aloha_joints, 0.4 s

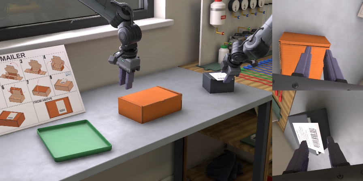R joints 2 56 -77 94 42 -39 -18, 331 -380 98, 67 -22 -71, -67 22 -71, 41. L joints 65 28 -123 108 -47 -47 87, 302 131 148, 22 0 -98, 95 25 21, 28. Torso joints 764. Base. Camera -1128 787 659, 85 -42 -32, -44 -90 -1
[1.128, 0.483, -2.155, 1.893, -0.827, -0.816, 1.516, 0.30, 0.032, 0.974, -1.342, 1.642, 0.741, -0.688, -0.310, 0.43, 0.764, 0.000, 0.000, 0.000]

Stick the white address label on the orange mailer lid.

[1.128, 0.484, -2.154, 1.893, -0.825, -0.816, 1.516, 0.30, 0.047, 0.987, -1.337, 1.615, 0.684, -0.638, -0.290, 0.43, 0.764, 0.000, 0.000, 0.000]
